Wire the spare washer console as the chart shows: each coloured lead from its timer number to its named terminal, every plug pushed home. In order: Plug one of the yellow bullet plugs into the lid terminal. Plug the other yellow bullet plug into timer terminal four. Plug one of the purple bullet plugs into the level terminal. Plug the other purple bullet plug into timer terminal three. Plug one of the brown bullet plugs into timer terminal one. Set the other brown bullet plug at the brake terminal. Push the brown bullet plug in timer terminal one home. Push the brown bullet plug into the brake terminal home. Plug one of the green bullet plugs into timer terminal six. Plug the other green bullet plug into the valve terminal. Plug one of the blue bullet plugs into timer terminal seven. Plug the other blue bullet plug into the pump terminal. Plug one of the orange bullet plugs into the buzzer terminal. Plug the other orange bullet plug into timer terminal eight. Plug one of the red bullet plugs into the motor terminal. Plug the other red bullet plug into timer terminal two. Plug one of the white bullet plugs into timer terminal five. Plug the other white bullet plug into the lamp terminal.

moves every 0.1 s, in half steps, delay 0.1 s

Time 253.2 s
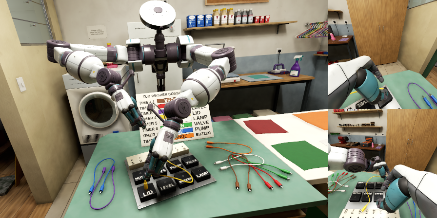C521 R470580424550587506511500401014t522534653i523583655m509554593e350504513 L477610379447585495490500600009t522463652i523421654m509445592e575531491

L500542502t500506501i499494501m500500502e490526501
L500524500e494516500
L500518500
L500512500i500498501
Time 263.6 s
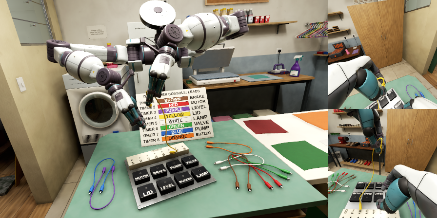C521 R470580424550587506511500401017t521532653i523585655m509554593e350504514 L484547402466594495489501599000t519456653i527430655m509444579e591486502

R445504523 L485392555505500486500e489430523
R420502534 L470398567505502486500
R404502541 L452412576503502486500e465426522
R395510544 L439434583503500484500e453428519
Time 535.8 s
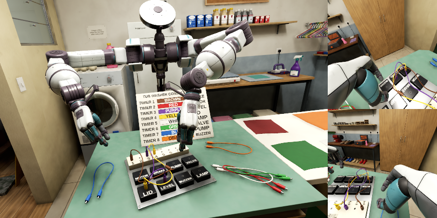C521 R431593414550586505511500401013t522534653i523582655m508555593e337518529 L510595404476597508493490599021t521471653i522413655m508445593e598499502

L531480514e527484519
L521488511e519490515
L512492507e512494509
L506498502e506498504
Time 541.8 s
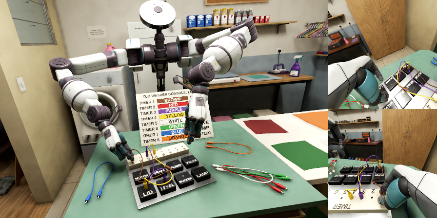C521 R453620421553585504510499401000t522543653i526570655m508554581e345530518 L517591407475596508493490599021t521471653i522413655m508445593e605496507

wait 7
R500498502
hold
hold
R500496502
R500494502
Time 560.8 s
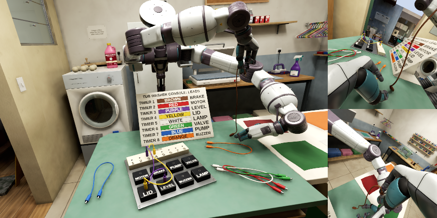C521 R591537462498600503586500552000t523543653i526569655m508556579e468499480 L591627464467556576591499541018t521468653i523415654m509446593e628556531

L489514521
L497508516500502498500
L498504506
hold
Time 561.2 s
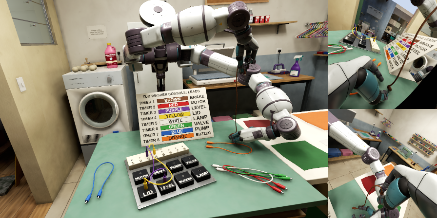C521 R592537463498600503586500552000t523543653i526569655m508556579e468499480 L589629467472554579594498535018t521468653i523415654m509446593e628557531

hold
hold
L502500502
hold
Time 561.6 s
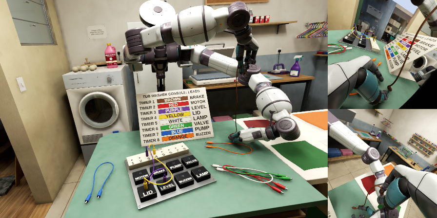C521 R591537462498600503586500552000t523543653i526569655m508556579e468499480 L588630467472554579594497535018t521468653i523415654m509446593e628557531

hold
L502500502
hold
hold
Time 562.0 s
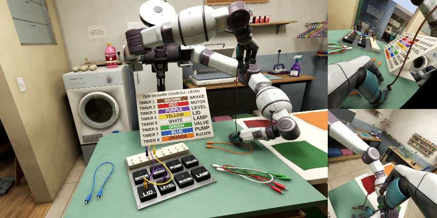C521 R592537463498600503586500552000t523543653i526569655m508556579e468499480 L588630468472554579594497535018t521468653i523415654m509446593e629557532

hold
hold
L502500508498498504500
L503500516494498506500
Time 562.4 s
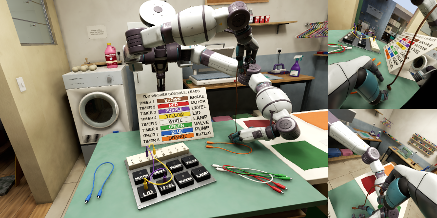C521 R591537462498600503586500552000t523543653i526569655m508556579e468499480 L588629468472554579594498535018t521468653i523415654m509446593e629557532

L503500518492496506500
L501498518492496506500
L503498518492496506500
R500500500 L503498516492496506500
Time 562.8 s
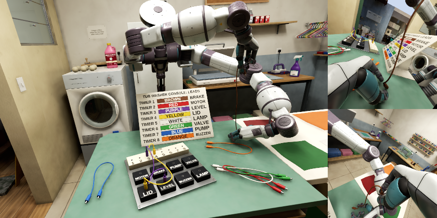C521 R592537463498600503586500552000t523543653i526569655m508556579e468499480 L589630472468558575593504537018t521468653i523415654m509446593e634557538

L501498510
hold
hold
hold
hold
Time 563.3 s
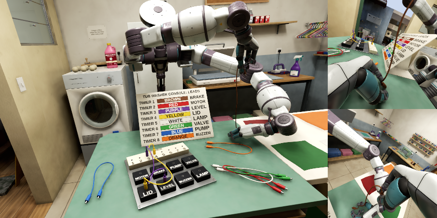C521 R592537462498600503586500552000t523543653i526569655m508556579e468499480 L589629473465559573592506539018t521468653i523415654m509446593e637556542

hold
L498502498
hold
hold
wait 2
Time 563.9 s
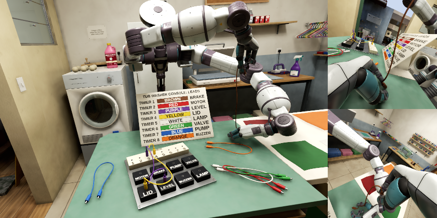C521 R592537463498600503586500552000t523543653i526569655m508556579e468499480 L589630473465559573592506539018t521468653i523415654m509446593e636557541

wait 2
L498498502500500502500t500498500
L494498502t500495500i500503500
Lt500495500
Lt500495500i500503500
Lt500496500i500503500
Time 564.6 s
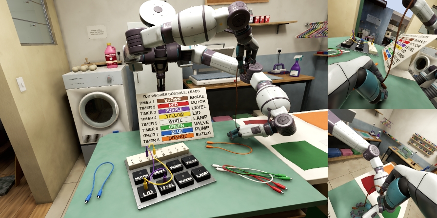C521 R592537462498600503586500552000t523543653i526569655m508556579e468499480 L588629473465559573592507539012t521464653i523418654m509446593e637557542

Lt500496500i500503500
Lt500496500i500504500
Lt500496500
Lt500496500i501504500
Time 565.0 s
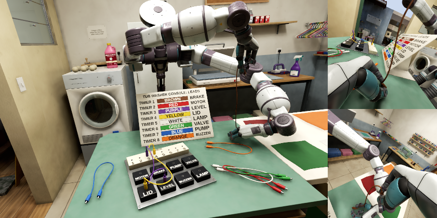C521 R592537462498600503586500552000t523543653i526569655m508556579e468499480 L588629473465559573592507539006t522460653i523421655m509446593e636557542

Lt500496500i501504500
Lt499496500i500504500
Lt500496500i500504500
Lt501495498i501505498m500500498
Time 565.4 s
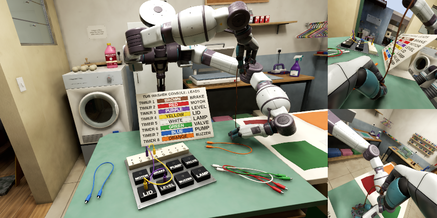C521 R592537462498600503586500552000t523543653i526569655m508556579e468499480 L588629473465559573592507539000t522456653i524425655m509446593e636557542

Lt502488496i502511496m500501496
Lt502483493i503516494
Lm500500496
Lt502483494i503517494m500500496
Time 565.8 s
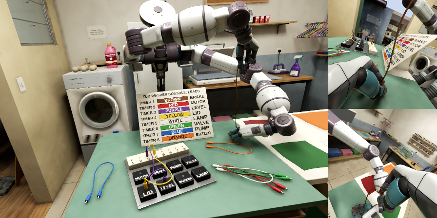C521 R592537462498600503586500552000t523543653i526569655m508556579e468499480 L588629473465559573592507539000t522454653i524426654m509446590e636557542

Lm500500496
Lt502483494i502518494m500500496
Lm500500496
Lm500500496
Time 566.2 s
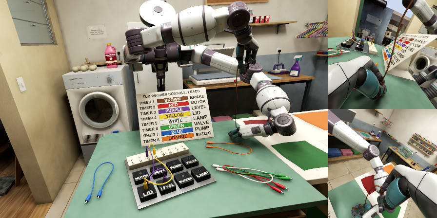C521 R592537462498600503586500552000t523543653i526569655m508556579e468499480 L588629473465559573592507539000t521453652i525427654m509446585e636557542

Lt503482494m500500496
Lt502491497i502509497m500500499
Lt501500500i500501500m500500502
Lt500501500i500499500
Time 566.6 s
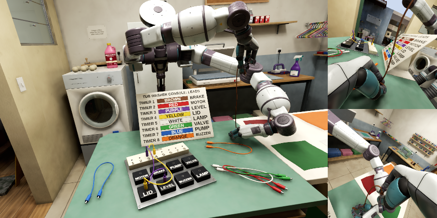C521 R592537462498600503586500552000t523543653i526569655m508556579e468499480 L588629473465559573592507539000t521454652i524426654m509446581e636557542

Lm500500502
Lt500500499i500499500
Lt500501500
Lt500503500i499497500
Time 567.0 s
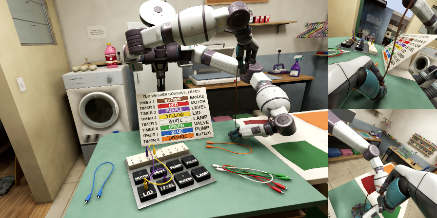C521 R592537462498600503586500552000t523543653i526569655m508556579e468499480 L588629473465559573592507539000t521456653i524424655m509446583e636557542

Lt500504500i499496499
Li499497500m500500501
Lt500504500i500499500m500501504
Lm500502505
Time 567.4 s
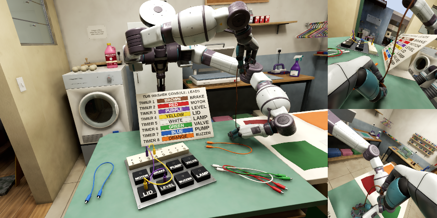C521 R592537462498600503586500552000t523543653i526569655m508556579e468499480 L588629473465559573592507539005t521459652i523421654m509446584e636557542

Lm500501504
Lt500502501m500500503
L500502500m500500503
L500502498m500499503
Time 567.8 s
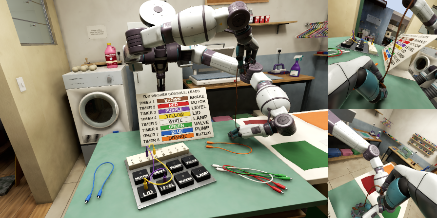C521 R592537462498600503586500552000t523543653i526569655m508556579e468499480 L588629473465559573592507539008t521463653i523421655m509448589e636557542

hold
Lm500499502
Lm500499502
hold
Lt501496500i500502500
Lt500494500i500504501
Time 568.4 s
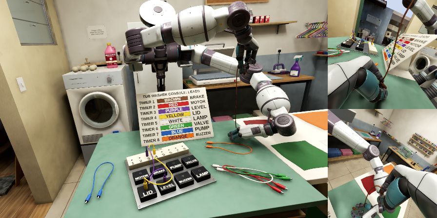C521 R592537463498600503586500552000t523543653i526569655m508556579e468499480 L588630473465559573592507539009t521463653i523421655m509446593e636557541

L502500498t500494500
Lt500495500i500505500
Lt500495500i501507500
Lt500497500i501507500
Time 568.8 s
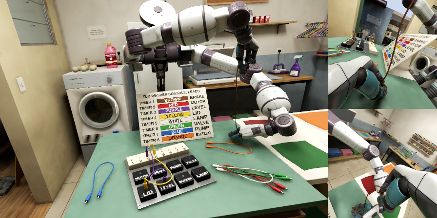C521 R592537462498600503586500552000t523543653i526569655m508556579e468499480 L588630473465559573592507539001t521457654i524425656m509446593e636557541

Lt501493497i501508497m500500498
Lt502485495i503515494m500501496
Lt503478491i504520491
Lt503479492m500500496
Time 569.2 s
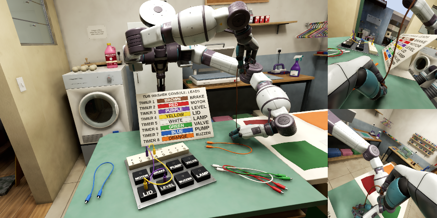C521 R592537463498600503586500552000t523543653i526569655m508556579e468499480 L588630473465559573592507539000t521456653i525428655m509446590e636557541

Lt503479493m500500496
Lm500500496
Lm500500496
hold
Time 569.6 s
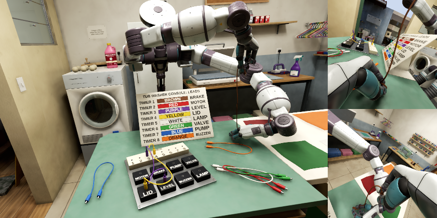C521 R592537462498600503586500552000t523543653i526569655m508556579e468499480 L588630473465559573592507539000t520455653i525428655m509447586e636557541

Lt505480493m500500496
hold
Lm500499497
R492502498 L500498500
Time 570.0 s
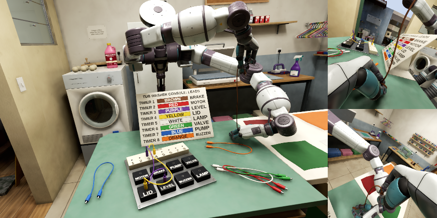C521 R592537462498600503586500552000t523543653i526569655m508556579e468499480 L588630473465559573592507539000t520455653i525428655m509446582e636557541

R480506495502506500500 L500494500
R459512488504514502500 L500488500t505479493m500499498e504488500
R433520478508520502500e423504484 L498478500e508484502
R411526471510526503500e401506483 L498464500e512482507
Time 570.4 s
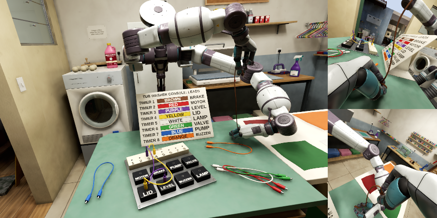C521 R587539461497600504588501547000t523543653i526569655m508556579e463500479 L589628473465559573592507539000t520455653i525428655m509445580e637556541

R400534467510530503500e387512484 L496450500e515478511
R396532466510532503500e384512490 L496432496500498500500e519468513
R394534468512532503500e386514496 L492420496500496500500e523464517
R396534468512532503500e388514502 L485412489496492500500e525460521
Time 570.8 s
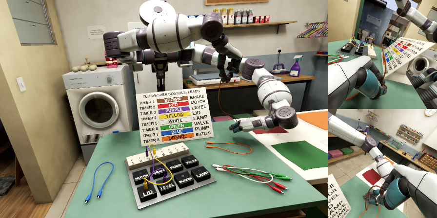C521 R567545455497599512596500527000t523543653i526569655m508556579e439502476 L588618473465559573592507539000t520455653i525428655m509445578e640551543

R396534468512532503500e391516508 L475412483494486498500t506480493e525460525
R396534466514532503500e393514514 L459416474490480495500e523462525
R394536466512532501500e395516518 L448426465486476491500e523464525
R394538466512532501500e397518522 L436438459485470489500e519468523
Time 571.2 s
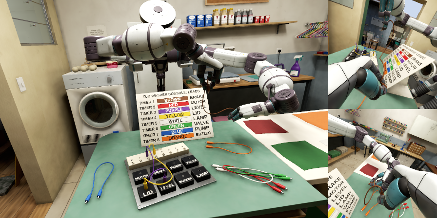C521 R544552448499598521600500503000t523543653i526569655m508556579e415505477 L582599469460563566588507547000t521455653i525428655m509445578e645542548

R394536468512530499500e400518527 L430448454485466489500e517470521
R396534468510530499500e404516533 L424456452483464487500e513470517
R396542468510532499500e408522535 L421470450483462485500e508474508
R398538466510532499500e412520539 L419472446483462483500e502470498
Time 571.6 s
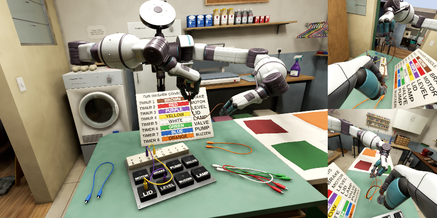C521 R521561442506595529598500480000t523543653i526569655m508556579e393509483 L567589458454574549576504565000t521455653i525428655m509445578e648535552

R396542468512532497500e416522542 L417480447485462481500e497466486
R396544468510530497500e418524544 L415484447487460481500e489458475
R395544470508530496500e421524546 L413486445487460479500t506479493e480446461
R399546473508530496500e429524546 L415488445487462479500e471436448
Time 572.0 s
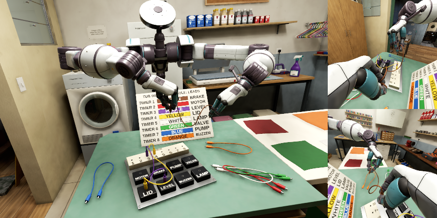C521 R499569435516593534590500457000t523543653i526569655m508556579e374514492 L549584446454584528555502583000t521455653i525428655m509445578e647527548

R405546473508528494500e438524545 L417492449489464479500
R411546473506526494500e444522543 L420494452491466479500
R413550475506526494500e450524541 L421498450491466477500
R413552475506526494500e452526543 L419500448493466478500
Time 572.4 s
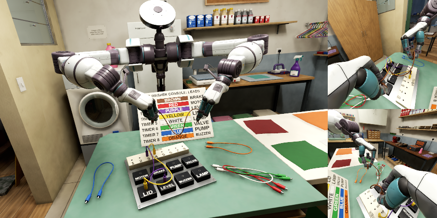C521 R479579429527590535579500439000t523543653i526569655m508556579e360519502 L532583435462592512532501595000t522455653i525428655m509445578e639514535

R411560473506526494500e456528542 L415496445495464478500
R413572475506526494500e462532538 L415500445497464476500
R425584480504524494500e470538532 L421500448497466476500
R443586483502518496500e483538523 L430496452499470480500
